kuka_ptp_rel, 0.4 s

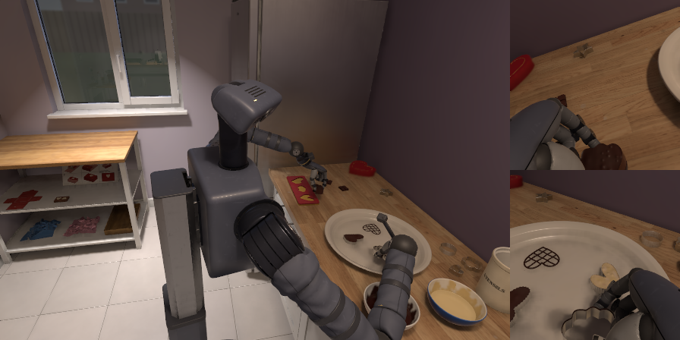R joints 36 31 -39 99 49 -60 43, 580 -73 42, -8 52 -85, 99 13 0, 24, tips 16 20 124, 15 74 125, 7 45 63, -10 43 56, -22 42 50. L joints 91 71 -108 94 87 -32 31, 582 361 69, 1 -31 -95, -100 -1 -1, 15, tips 15 -24 124, 16 -65 125, 7 -45 63, -10 -42 56, -22 -42 51. Torso joints 768. Base. Camera -139 -650 764, 32 83 -45, 94 -35 2

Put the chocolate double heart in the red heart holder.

R: PTP_REL {A1 -1.63, A2 -1.28, A3 -0.94, A4 -3.06, A5 -1.18, A6 3.26, A7 -1.75}
R: GRIP(9.3)
L: PTP_REL {A1 -9.40, A2 -0.73, A3 10.97, A4 -23.59, A5 34.08, A6 -12.65, A7 -50.09}
L: GRIP(0.3)
